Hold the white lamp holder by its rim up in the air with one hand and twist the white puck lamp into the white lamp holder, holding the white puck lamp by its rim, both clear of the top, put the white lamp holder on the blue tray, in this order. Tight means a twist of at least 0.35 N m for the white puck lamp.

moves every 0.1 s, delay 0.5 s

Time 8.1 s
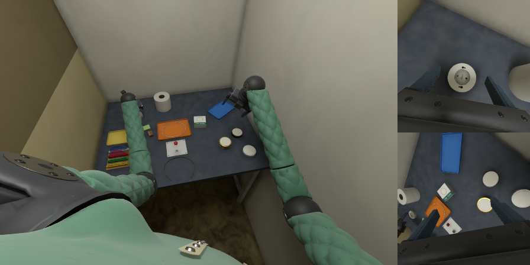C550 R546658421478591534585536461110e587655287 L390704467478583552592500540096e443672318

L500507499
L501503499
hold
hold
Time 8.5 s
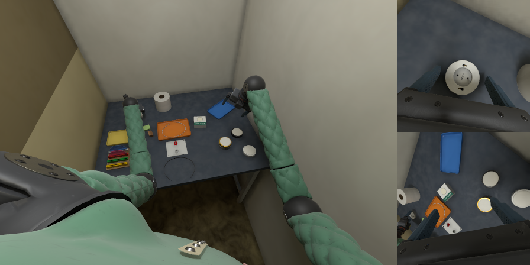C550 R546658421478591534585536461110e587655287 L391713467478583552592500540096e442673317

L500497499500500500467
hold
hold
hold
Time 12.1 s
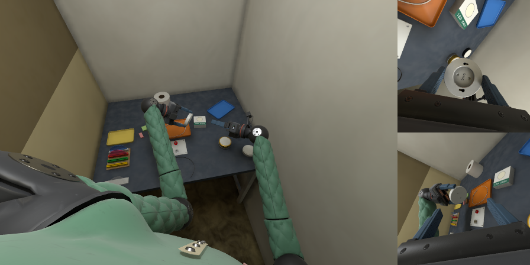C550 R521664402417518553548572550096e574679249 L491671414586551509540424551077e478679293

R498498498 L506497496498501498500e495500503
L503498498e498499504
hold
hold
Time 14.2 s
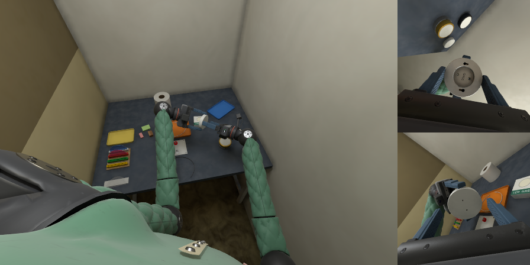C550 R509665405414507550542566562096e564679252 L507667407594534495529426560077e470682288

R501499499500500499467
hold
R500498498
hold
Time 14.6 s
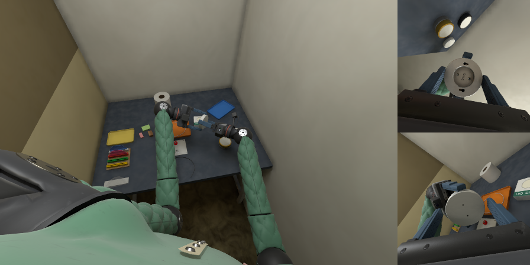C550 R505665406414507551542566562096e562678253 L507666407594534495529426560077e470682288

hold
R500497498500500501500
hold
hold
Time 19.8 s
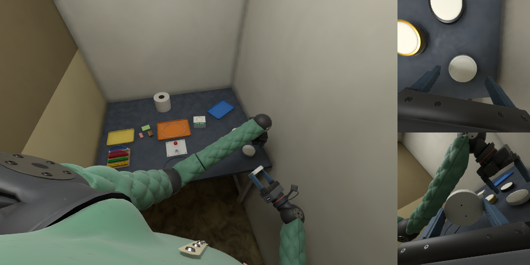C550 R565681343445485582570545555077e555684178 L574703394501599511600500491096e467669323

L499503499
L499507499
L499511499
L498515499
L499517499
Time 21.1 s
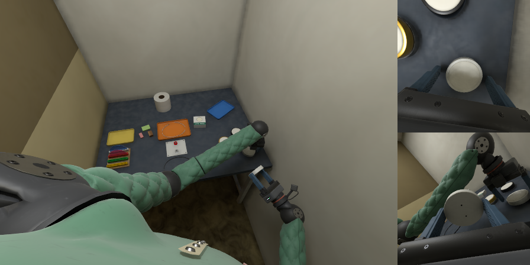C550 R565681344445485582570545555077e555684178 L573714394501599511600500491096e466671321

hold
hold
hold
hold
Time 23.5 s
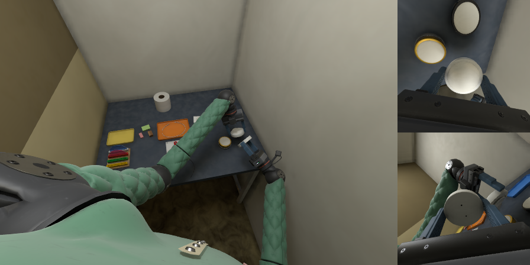C550 R556673386440467573548558566077e556686226 L551685408543584466589454499074e449666331

R499495512e516494519 L486486505493500493500e488487513
R500496507500499501500e514495514 L492491502496500496500e494490510
R500498503e508496510 Le499493508
L499498498
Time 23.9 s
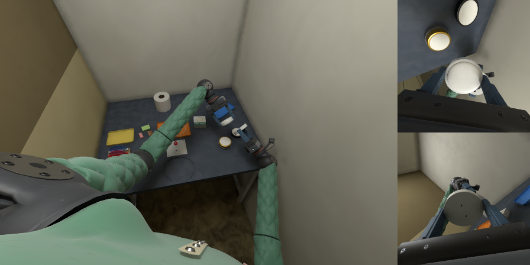C550 R553670401440460569539561569077e555682241 L536672415559560446576436513074e432657341

hold
hold
hold
hold
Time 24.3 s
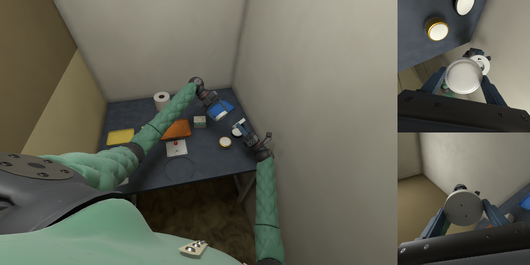C550 R552668407440458568536562570077e560681245 L531667417564549441570431519074e426654344

L502498499
R502499498 L503498498
hold
R501498498
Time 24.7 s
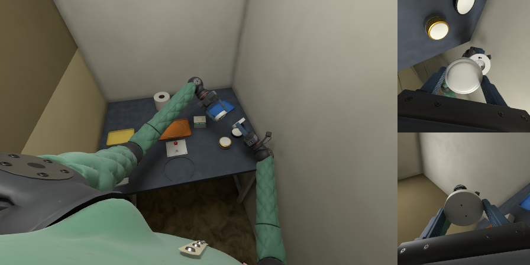C550 R552668407440458568536562570077e560681245 L531667417564549441570431519074e426654344

hold
hold
R500498498501501499500 L504499498499499501500
R500498498502501498500 L508498496497498503500
R500498499504502496500 L513498495495497506500
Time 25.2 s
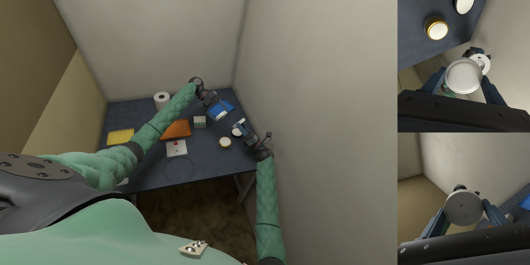C550 R553668407440458568536562570077e560681245 L531667417564549441570431519074e426654344

R501498499506504494500 L517497494493495508500
R501499499507505492500 L522496493491493511500
R500499498508506491500 L524496493490493512500
R501498498508506492500 L523496493490493511500
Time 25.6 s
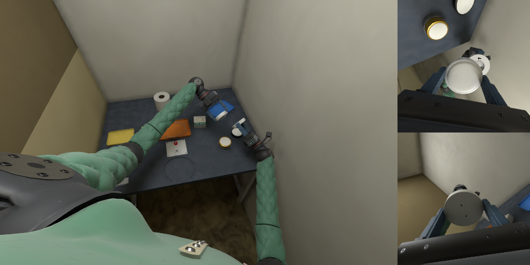C550 R553668407440458568537560570077e560681245 L533667416564549440571433521074e428654344

R501498498506505493500 L521499491492494510500
R500498499505503495500 L517500491494496507500
R500498499503501497500 L513500491497497504500
L509501492
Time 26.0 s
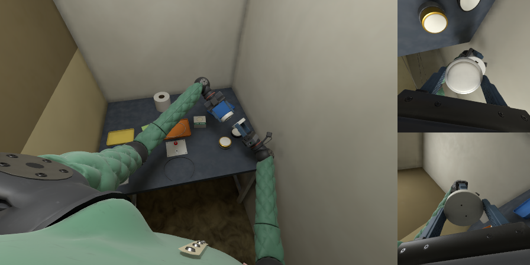C550 R552668407440458568549548573077e558681246 L541666414562550440578448536074e433654346

L507502492
R500498498 L505502493500501499500
L504501494501501499500
L504501495502501498500
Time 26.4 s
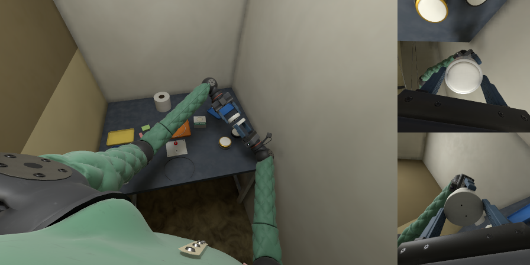C550 R552668407440458568556539574077e556681246 L548667411560551439580460546074e437654346

R499497500501500500500 L504501495
L504500494501502498500
L503500494501502498500
L503500495
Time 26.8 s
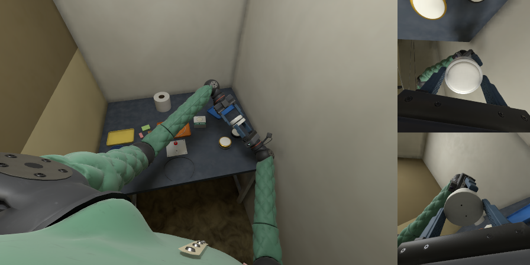C550 R553669406440458568556539573077e556681246 L550668409560552439580460545074e438655345

hold
hold
L502499496499500500500
L501497497498499501500
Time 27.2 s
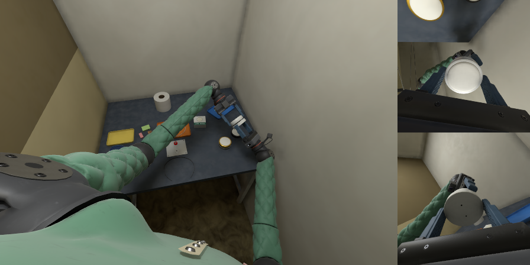C550 R553669406440458568556538573077e556681246 L551668409561552440579457543074e438655344

hold
L502498496
hold
L502499496500501499500
R499497499500500500500 L502500497
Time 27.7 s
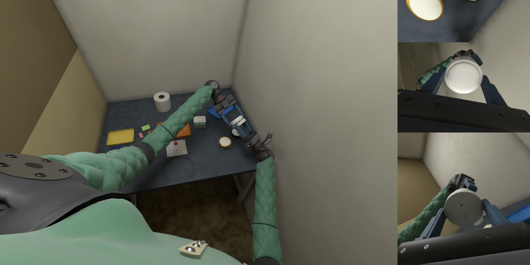C550 R553669406440458568556538573077e556681246 L551668409561552440579458544074e438655344

L502500497501501499500
hold
L502501498502501499500
hold
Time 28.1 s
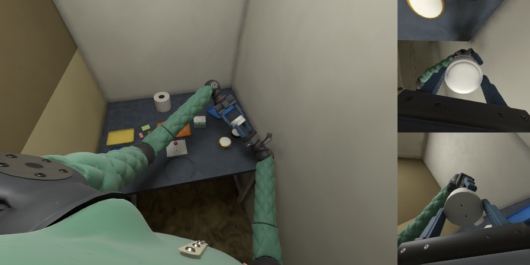C550 R553669407440458568556538573077e556681246 L551668408561551439579458544074e438656344

hold
hold
L501500498502501498500
L501500497504502497500
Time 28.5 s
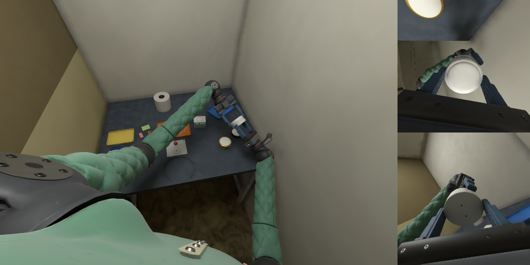C550 R553669407440458568557538573077e556681246 L551668408561551439579457543074e438656344

L501500497505503495500
L502500498506503494500
L502500498506504494500
L501500498507504493500
L501500498506504493500
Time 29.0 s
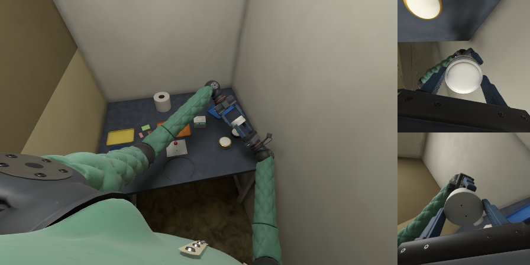C550 R553669407440458568557538573077e556681246 L551668408561551439579454541074e438656344

L501500499506503494500
L501499499505503495500
L501499499504502496500
L501499498503501497500
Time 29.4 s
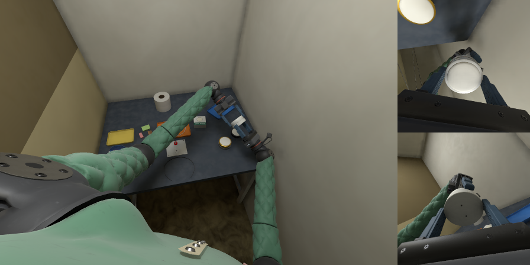C550 R553669407440458568557538573077e556681246 L551668408562550439577445533074e438656343

L501500498503501497500
hold
hold
L501499499
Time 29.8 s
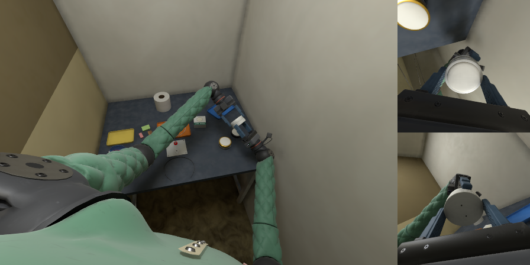C550 R553669407440458568557537573077e556681246 L551668408562549439574438526074e438656343

L500498500
hold
L499498501
L499498501
L499498501
L499498501
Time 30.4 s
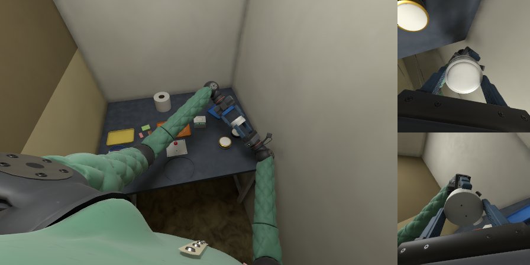C550 R553669407440459568558536573077e556681246 L551668408563549440574437525074e438656343

hold
R501498497
hold
R500498498500500500500
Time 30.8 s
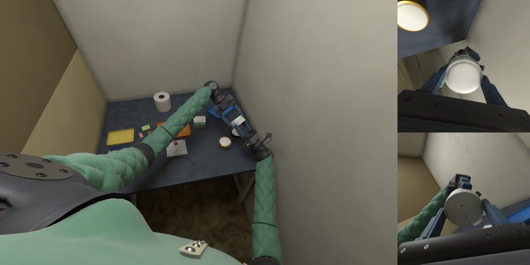C550 R552668407440459568558536573077e556681246 L551668409563549440574437525074e438656343

hold
hold
R501498498
R500498498500500500500
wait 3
R501498498500500501519
hold
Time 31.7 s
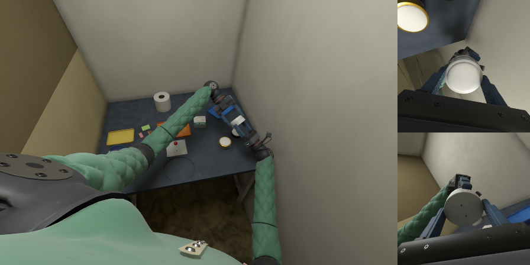C550 R552668407440459568559535573077e556681246 L551668409563549440573437525074e438656343

hold
hold
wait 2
L498496502
L495494506
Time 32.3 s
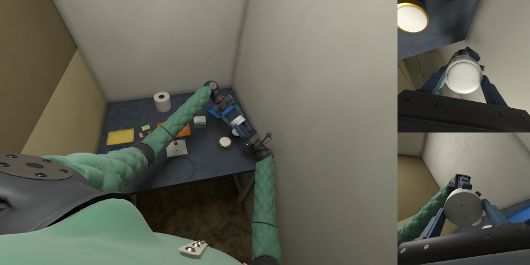C550 R552668407440459569559535573093e555681246 L551668409563549440573436524074e438656343

L491494513501500502500
L489496519503499504500
L491503526506499507500
L494512531509499510500
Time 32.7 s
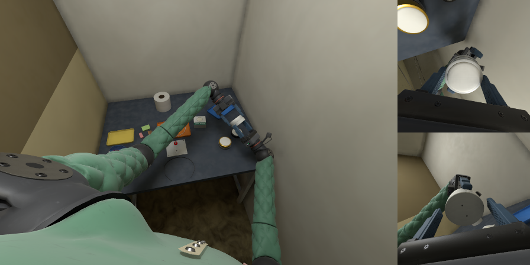C550 R552668407440459569559536573096e555681246 L550667410563549440573436524074e437656344

L496520539513499514500
L496525547517498518500
L495529553520499520500
L493531558522500521500
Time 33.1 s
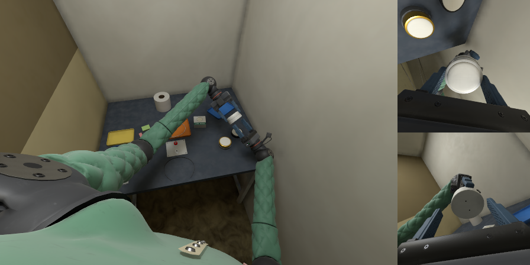C550 R552668407440459569559536573096e556681246 L546667418561555443576439522074e437651349

L491530561523501521500
L491528560523501520500
L491527556523502518500
L491524553522502517500
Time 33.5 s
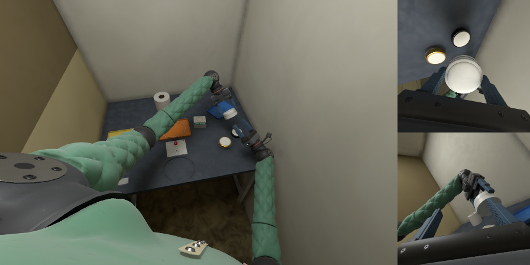C550 R552668407440459569559536573096e555681246 L544679438545579459589455511074e442640360

L493518543519502514500
L494512534516502510500
L496508522511502507500
L497503512507501504500
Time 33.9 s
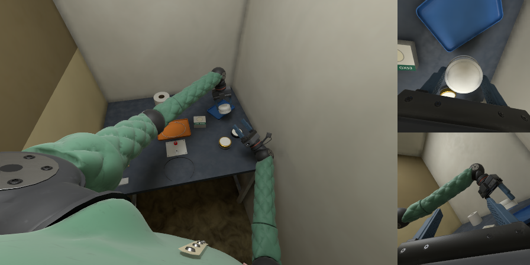C550 R552668407440459569559536573096e555681245 L540693464518597487598481499074e453627370

hold
L500498499
hold
R500499499
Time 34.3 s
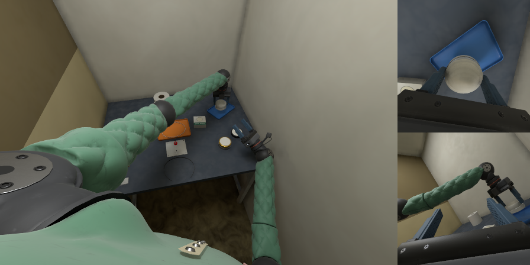C550 R552668407440459569559536573096e555681245 L537700480502600508600498494074e463621373

L501498498
L501499498
L500501498
L500505498
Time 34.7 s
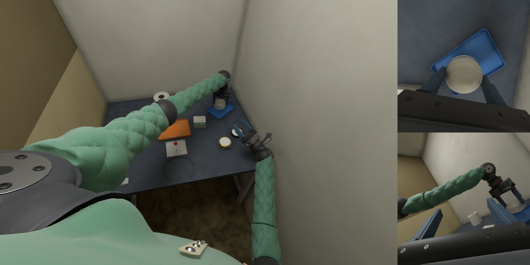C550 R552668407440459569559536573096e555681245 L537700481501599511600500493074e464621373

L500509498
L500512498
L499515498
L499514497
L500510497
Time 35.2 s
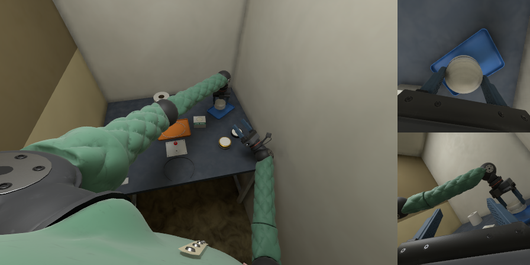C550 R552669407440459569559536573096e555681245 L537702482501599511600500494074e465621373

L499506497
L499502497
L499502497
L499503497
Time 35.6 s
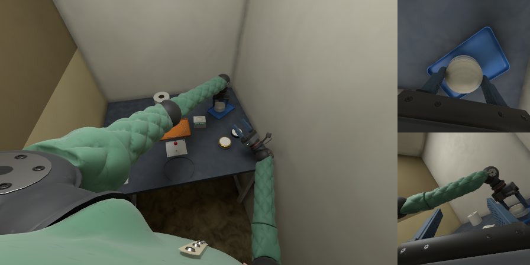C550 R552668407440459569559536573096e555681245 L537709482501599511600499493074e469621372

hold
hold
L499497497
hold
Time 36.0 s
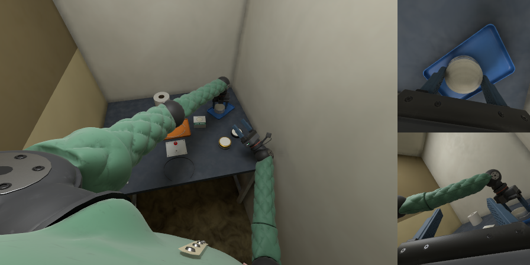C550 R552668407440459569559536573096e555681246 L537711482501599510600500494074e471621372

hold
hold
L500497497
L499496496
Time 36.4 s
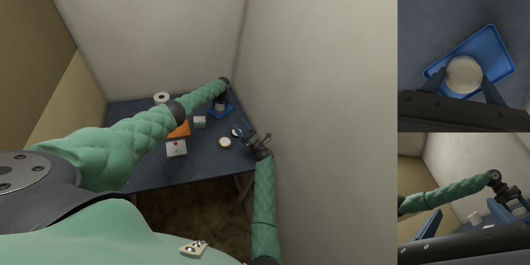C550 R552669407440458569559536573096e555681246 L537711482501599511600500493074e471621372

hold
hold
hold
L500496498500500500518
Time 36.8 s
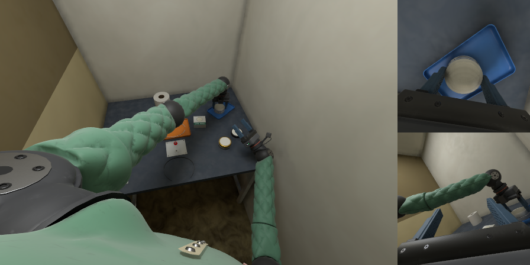C550 R552669407440459569559536573096e555681246 L537711482501599511600500494074e471621371

hold
hold
hold
hold
